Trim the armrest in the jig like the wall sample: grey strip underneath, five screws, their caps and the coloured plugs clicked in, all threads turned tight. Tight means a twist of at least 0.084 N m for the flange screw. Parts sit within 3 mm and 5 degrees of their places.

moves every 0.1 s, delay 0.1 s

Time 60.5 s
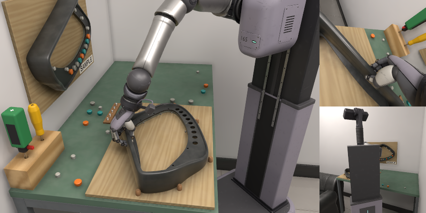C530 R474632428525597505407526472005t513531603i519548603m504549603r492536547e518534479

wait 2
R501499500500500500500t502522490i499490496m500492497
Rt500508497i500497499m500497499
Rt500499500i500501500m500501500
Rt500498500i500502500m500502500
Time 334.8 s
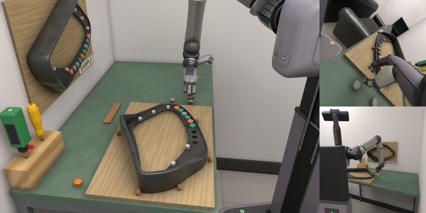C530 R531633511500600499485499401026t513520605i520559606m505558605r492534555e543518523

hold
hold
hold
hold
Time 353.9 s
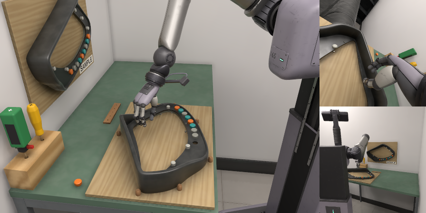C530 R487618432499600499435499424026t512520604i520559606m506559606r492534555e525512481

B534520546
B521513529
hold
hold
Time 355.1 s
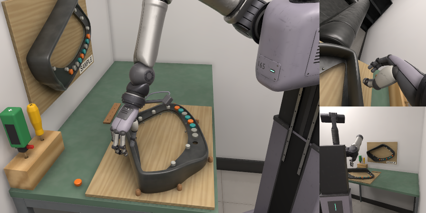C530 R477618403500600500446500416026t512520604i520559606m506559606r492534555e509512458

R489504497500501500500
R475509495500502500500
R459516492500503500500
R448520490500504500500
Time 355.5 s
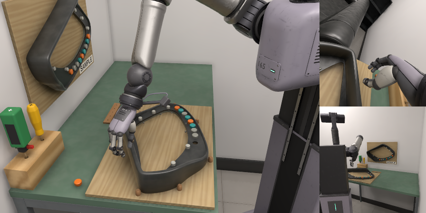C530 R474619402500600500445500416026t512520604i520559606m506559606r492534555e508514458

R442522489500504500500
R441522489500504501500
R445523490500504501500
R452524492500504501500
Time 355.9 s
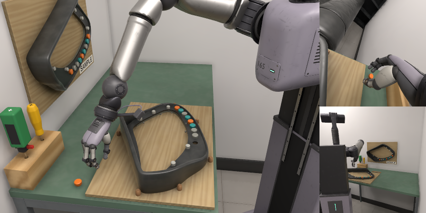C530 R456627399501600500442500419026t512520604i520559606m506559606r492534555e502529457

R465525494
R478523497
R490516499500501501500
hold
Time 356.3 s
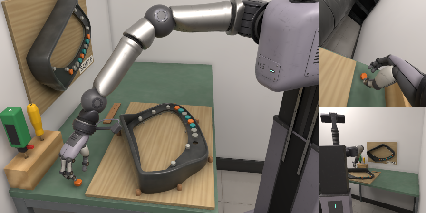C530 R442635396500600500439500421026t512520604i520559606m506559606r492534555e500547454

hold
hold
hold
R501504499
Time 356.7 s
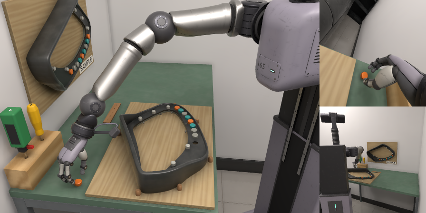C530 R441637397500600500438500421026t512520604i520559606m506559606r492534555e500550454

R501509500
R501513500
R501513500
R501509500
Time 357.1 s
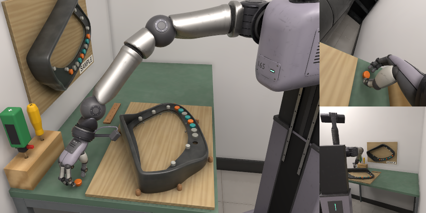C530 R441640397500600500438500421026t512520604i520559606m506559606r492534555e501552453

R501504500500500500500
hold
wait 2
Rt500504500i500493499m500494499
hold
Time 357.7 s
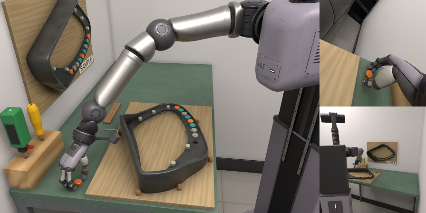C530 R441642397500600500439500421026t512520604i520559606m506559606r492534555e501555453

Rt500504501m500494500
Rt500504500i499495500m500495500
Rt500499500m500495500
Rt501503499i499500500m500499499
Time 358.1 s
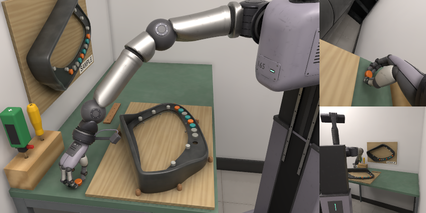C530 R441642397500600500438500421017t512523605i520552605m506553606r492534555e501555453

Rt501508498i500499499m499498499r500500499
Rt501512497i500499499m499498498r500500497
Ri500497499
Rt500509498i499496499m500496498
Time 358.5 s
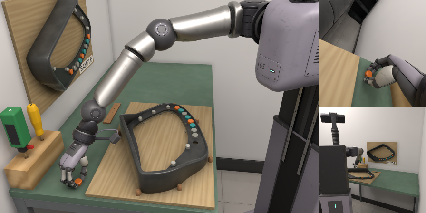C530 R441642397500600500438500421016t513524604i520552605m505553605r492534554e501555453

R503495500t500507498r500500498
R507488502r500500498
R516479507500501500500r500500498
R529473514500502500500
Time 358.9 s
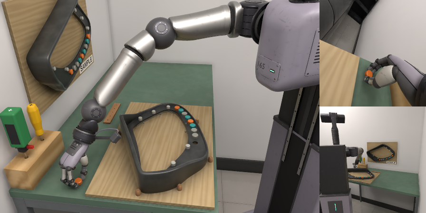C530 R441641397500600500438500421015t513525604i520552605m505553605r492534551e501553454

R541469521500503500500r500500498
R548468526500504500500
R551468529500505499500
R552468529500505499500r500501498
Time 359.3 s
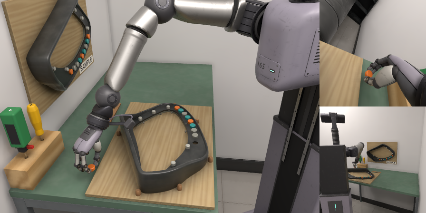C530 R452632402499600499436499423015t512525604i520552605m505553605r492534549e501533457

R552468528501504499500
R552469527501504500500
R551477526501503500500
R550489525500503500500t499508499r500501499
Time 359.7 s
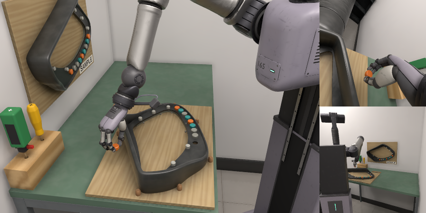C530 R469621412500600499432499426015t512525604i520552605m505553605r492535548e508514460

R550503525500503499500
R551513527500504499500
R553518527501504499500
R554520528501504500500
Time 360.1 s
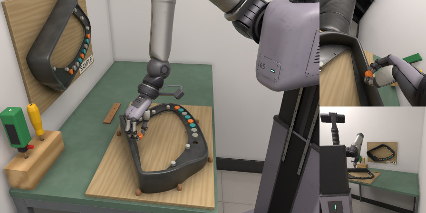C530 R486620421500600499429499429015t511525605i520552605m505553605r492536547e512507461

R550518525501504500500
R541514521500503500500
R528510514
R515505507
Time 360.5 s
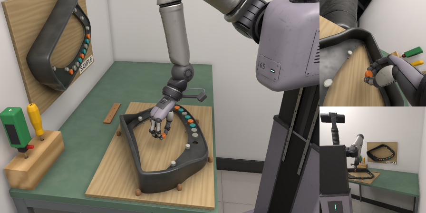C530 R502626430500600500426500433015t511525605i520552605m505553605r492536547e510510460

hold
R502500500
hold
hold
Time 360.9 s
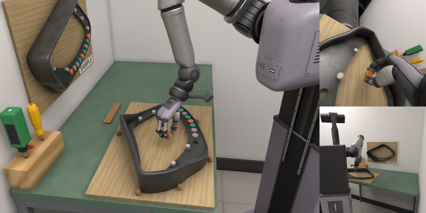C530 R506628432500600500426499433015t511525605i520552605m505553605r492536547e509512461

B496501500
Rt501508498m500496499r500501500 B483502500
B467504501
B456506502
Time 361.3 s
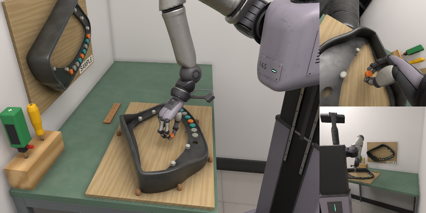C530 R509628433501600500426500433015t511525605i520552605m505553605r492536547e511512461

B454507502
B461506501
B476503500
hold
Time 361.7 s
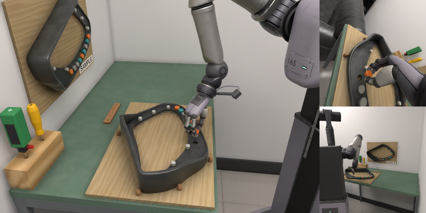C530 R529627437499600500426499433015t511525605i520552605m505553605r492537547e529512464

hold
hold
hold
hold
